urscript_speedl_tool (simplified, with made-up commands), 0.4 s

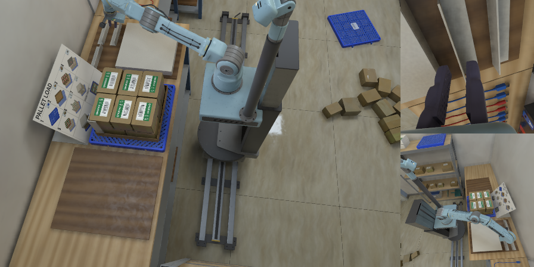R -503 1263 1211, -21 98 2, -97 -21 11, 19. Base. Camera 1391, 0 92 39, 100 0 0

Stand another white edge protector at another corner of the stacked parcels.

speedl(in_tool([-0.001, -0.018, 0.098, 0.00, 0.00, 0.00]), a=5)
rq_move(188)
set_base([0.000, 0.000, 0.000])
